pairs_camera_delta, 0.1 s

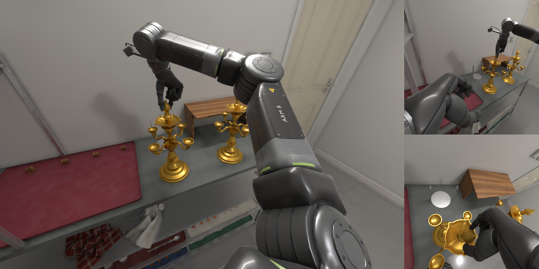R -136 -107 571, -12 93 34, 39 -27 88, 20, tips 14 22 124, 15 71 126, 6 43 65, -10 41 58, -22 41 52. L -407 112 217, 64 46 62, 16 70 -69, 40, tips 15 -20 124, 21 -74 125, 4 -74 125, -12 -75 122, -27 -77 109. Base. Head -47 33. Camera 585, 2 -83 -56

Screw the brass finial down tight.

R: position x=-1 y=+0 z=+0 rotation rx=+0.1 ry=-10.1 rz=-6.9 grip=+1 thumb thumb_x=+1 thumb_y=-1 thumb_z=+0 index index_x=+0 index_y=+0 index_z=+0 middle middle_x=+0 middle_y=+0 middle_z=+6 ring ring_x=+0 ring_y=+0 ring_z=+4 little little_x=+1 little_y=+0 little_z=+3 | L: position x=+0 y=+0 z=+0 rotation rx=+0.0 ry=+0.0 rz=-0.1 grip=+1 thumb thumb_x=+0 thumb_y=+0 thumb_z=+0 index index_x=+0 index_y=+0 index_z=+0 middle middle_x=+0 middle_y=+0 middle_z=+0 ring ring_x=+0 ring_y=+0 ring_z=+0 little little_x=+0 little_y=-1 little_z=+0 | base forward=+0 left=+0 turn_left=+0.0
